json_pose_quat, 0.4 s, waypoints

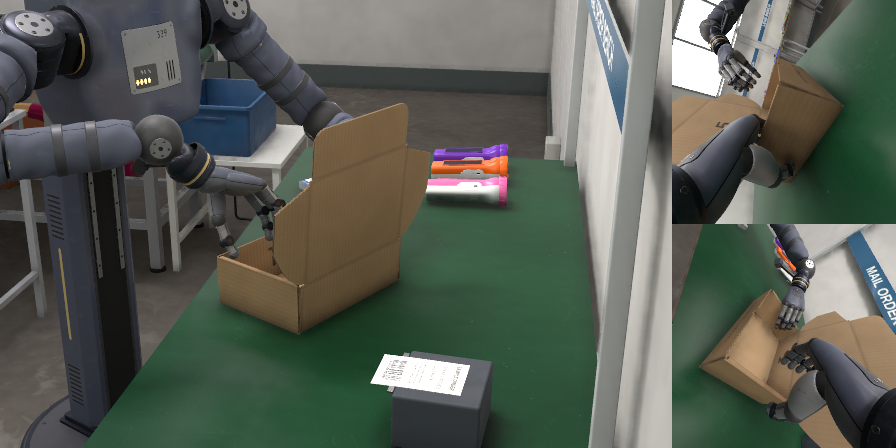R 495 -157 891, 38 3 -92, 12 99 8, 62, tips 14 8 124, 21 85 126, 4 85 125, -13 86 122, -28 88 109. L 537 93 795, 51 -32 -80, 15 95 -29, 32, tips 15 -34 124, 21 -82 125, 4 -79 125, -13 -76 121, -27 -78 110. Base. Camera 1455 -1183 1478, -57 73 -37, 79 61 -1
{"right": {"position": [0.495, -0.157, 0.891], "rotation": [0.195, 0.067, 0.978, 0.028], "gripper": 0.062, "thumb": [0.014, 0.008, 0.124], "index": [0.021, 0.085, 0.126], "middle": [0.004, 0.085, 0.125], "ring": [-0.013, 0.086, 0.122], "little": [-0.028, 0.088, 0.109]}, "left": {"position": [0.537, 0.093, 0.795], "rotation": [0.271, 0.031, 0.949, -0.159], "gripper": 0.032, "thumb": [0.015, -0.034, 0.124], "index": [0.021, -0.082, 0.125], "middle": [0.004, -0.079, 0.125], "ring": [-0.013, -0.076, 0.121], "little": [-0.027, -0.078, 0.110]}, "base": [0.000, 0.000, 0.000]}

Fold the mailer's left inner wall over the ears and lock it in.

{"right": {"position": [0.495, -0.158, 0.891]}, "left": {"position": [0.537, 0.085, 0.788], "rotation": [0.269, 0.019, 0.943, -0.197], "gripper": 0.064, "thumb": [0.015, -0.012, 0.124], "index": [0.022, -0.095, 0.125], "middle": [0.004, -0.086, 0.125], "ring": [-0.012, -0.081, 0.121], "little": [-0.027, -0.082, 0.109]}}
